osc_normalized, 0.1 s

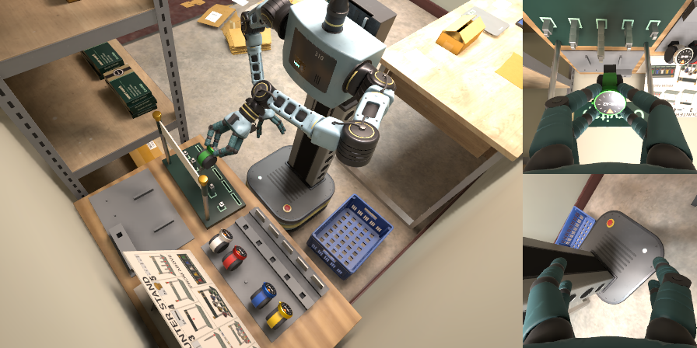R 63 -168 562, 6 61 -79, 63 -64 -45, 112, tips 19 -66 131, 19 66 131, -19 66 131, -19 -66 131. L 541 57 1053, 81 -1 -59, 2 100 1, 19, tips 19 17 130, 19 -18 130, -19 -22 131, -19 22 131. Base. Camera 860 562 1880, -39 -36 -85, -78 62 9

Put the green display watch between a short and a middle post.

[0.000, 0.000, 0.000, 0.000, 0.000, 0.000, -1.00, 0.000, 0.000, 0.000, 0.000, 0.000, 0.000, 0.000, 0.000, 0.000, 0.000, 0.000, 0.000, 0.007, -0.158, -0.038, 0.000, -0.003, -0.005, 0.91, 0.000, 0.000, 0.000, 0.000, 0.000, 0.000, 0.000, 0.000, 0.000, 0.000, 0.000, 0.000, 0.000, 0.000, 0.000]
